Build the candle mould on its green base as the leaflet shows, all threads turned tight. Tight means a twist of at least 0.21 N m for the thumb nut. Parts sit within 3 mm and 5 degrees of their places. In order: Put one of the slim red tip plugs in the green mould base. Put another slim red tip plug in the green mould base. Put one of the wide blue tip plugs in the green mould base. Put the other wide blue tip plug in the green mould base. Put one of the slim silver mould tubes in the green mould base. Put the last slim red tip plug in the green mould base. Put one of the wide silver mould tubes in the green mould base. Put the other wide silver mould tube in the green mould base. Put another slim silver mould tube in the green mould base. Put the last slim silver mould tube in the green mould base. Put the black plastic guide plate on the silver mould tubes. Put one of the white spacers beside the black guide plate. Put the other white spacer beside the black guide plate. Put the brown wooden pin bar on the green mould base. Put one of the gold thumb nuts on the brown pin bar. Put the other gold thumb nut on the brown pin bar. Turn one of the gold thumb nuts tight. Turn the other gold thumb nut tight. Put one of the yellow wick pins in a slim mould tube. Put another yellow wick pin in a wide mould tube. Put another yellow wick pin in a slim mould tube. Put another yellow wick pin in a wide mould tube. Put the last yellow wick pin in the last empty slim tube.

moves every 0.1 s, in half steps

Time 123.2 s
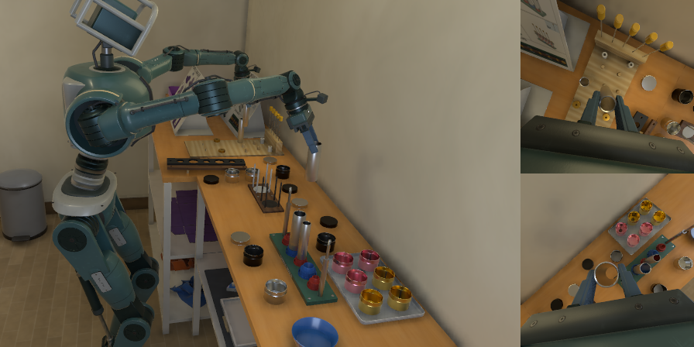C525 R558629585549586488476500403039e483582534 L502652771523597511546500411027e425601727

R500498500 L506400479500520500500
L513420451500522500500
L521444424500522500500
L526470407500520500500
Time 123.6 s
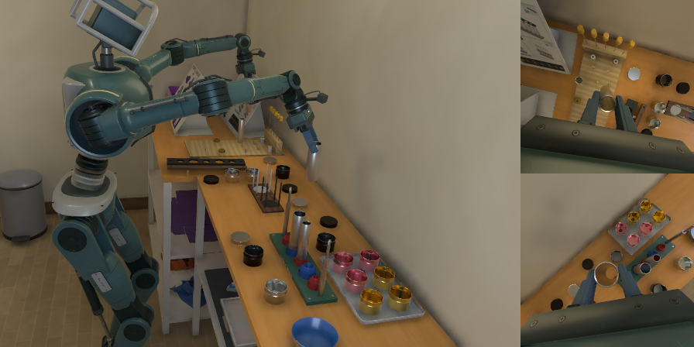C525 R558629585549586488476500403039e483582534 L505634760525597508531500405027e424595726

L528490398500518500500e494490500
L529498396500518500500e501488497
L529498396498518501500e513492494
L529498396498518501500e516492491
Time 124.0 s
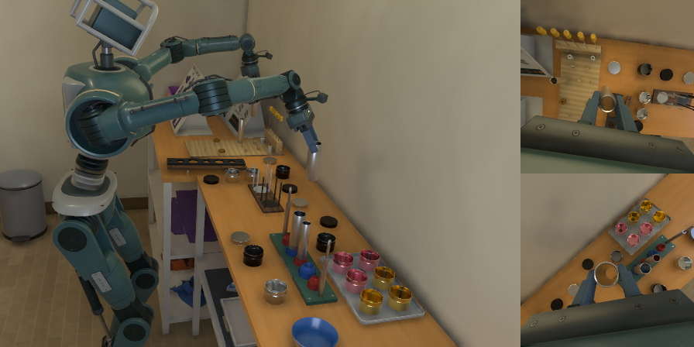C525 R558629585549586488476500403039e483582534 L512633738525597504517500401027e424593726

L529498396500518500500
L531496395500518500500
L529496398498518501500
L529496398497518499500e533484479
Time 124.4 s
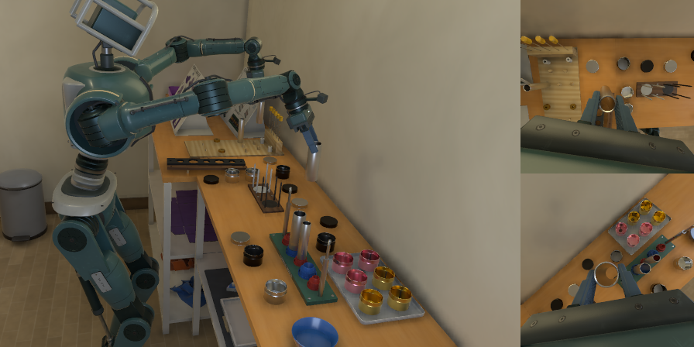C525 R558629585549586488476500403039e483582534 L518632715525597501503500400027e431591722

L529496398499518498500
L528496398500518500500
L528498398500518500500
L529496396500518500500e546486462
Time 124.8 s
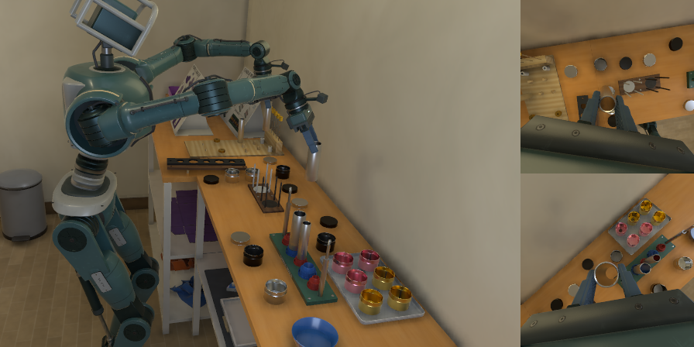C525 R558629585549586488476500403039e483582534 L525631692526597497489500401027e440588716

L529496398500516500500e545486458
L529496398500516500500e546488453
L528496398500518500500e548490448
L528496398499518498500e547490445
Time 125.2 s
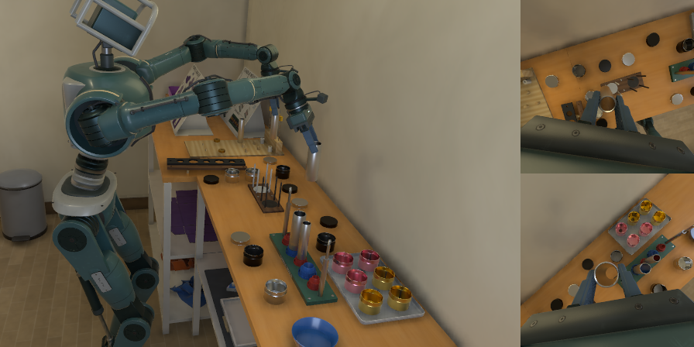C525 R558629585549586488476500403039e483582534 L532631668525597494476500403027e451585705

L529496398499518498500e545492439
L529496398500518500500e547496432
L529496396500518500500e544500429
L528496398500518500500e540500424
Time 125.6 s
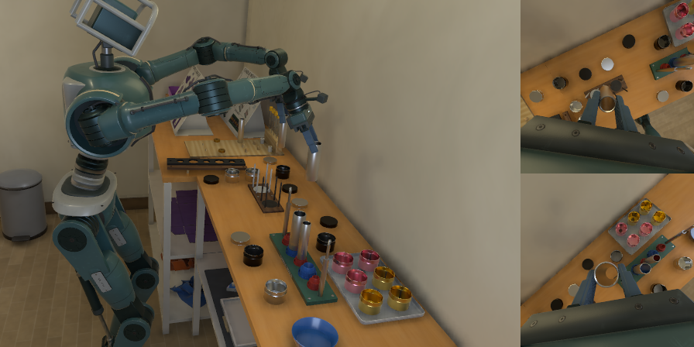C525 R558629585549586488476500403039e483582534 L538630645524597490463500407027e462584690

L527496403500516500500e536502419
L524496412499514498500e530502425
L517498431499512498500
L510498465
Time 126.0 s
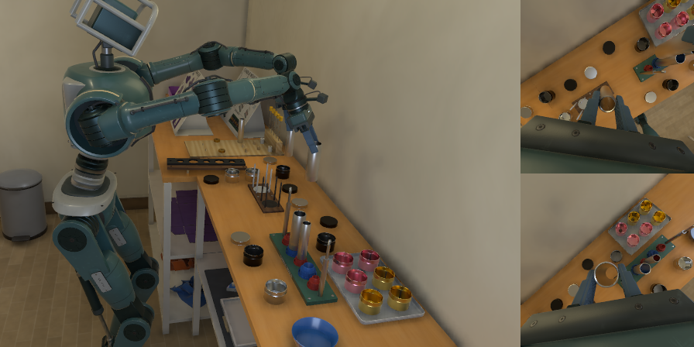C525 R558629584549586488476500403039e483582534 L544630626523597488453500412027e469585674

L503498491
hold
hold
B500500499
